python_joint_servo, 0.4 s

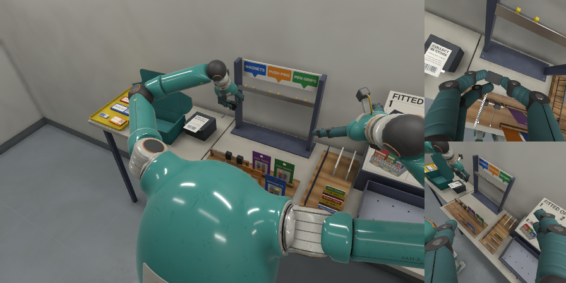R joints 51 94 46 132 -59 93 -65, 270 -240 507, 72 44 -54, 64 -73 24, 126, tips 0 -75 146, 12 74 147, -12 74 147. L joints 85 68 -47 113 -106 93 -12, 536 219 257, 47 -1 -89, 27 -95 15, 14, tips 0 16 145, 12 -20 147, -12 -10 144. Torso joints 462. Base. Camera -371 -276 983, 61 42 -67, 51 -86 -7
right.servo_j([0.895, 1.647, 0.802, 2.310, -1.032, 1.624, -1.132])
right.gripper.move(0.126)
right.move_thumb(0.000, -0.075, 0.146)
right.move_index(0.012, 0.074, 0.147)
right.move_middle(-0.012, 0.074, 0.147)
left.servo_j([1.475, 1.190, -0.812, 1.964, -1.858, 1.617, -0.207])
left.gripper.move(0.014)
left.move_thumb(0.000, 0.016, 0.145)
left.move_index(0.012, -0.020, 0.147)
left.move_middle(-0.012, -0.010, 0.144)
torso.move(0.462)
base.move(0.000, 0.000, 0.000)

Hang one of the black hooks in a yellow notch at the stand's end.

left.servo_j([1.672, 1.022, -0.849, 1.590, -1.860, 1.682, -0.392])
left.gripper.move(0.000)
left.move_thumb(0.000, 0.007, 0.142)
left.move_index(0.012, -0.008, 0.143)
left.move_middle(-0.012, -0.009, 0.144)
